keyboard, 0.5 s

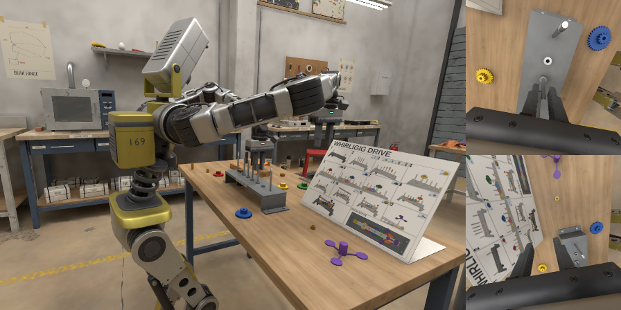R 316 130 816, 0 100 0, -90 0 -43, 36. L 116 267 977, 0 100 0, -91 0 -42, 18. Base. Camera 407, 1 22 98, 100 -2 0

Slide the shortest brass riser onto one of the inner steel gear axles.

R> a28 f95 s54 L> a47 r62 w61 z5
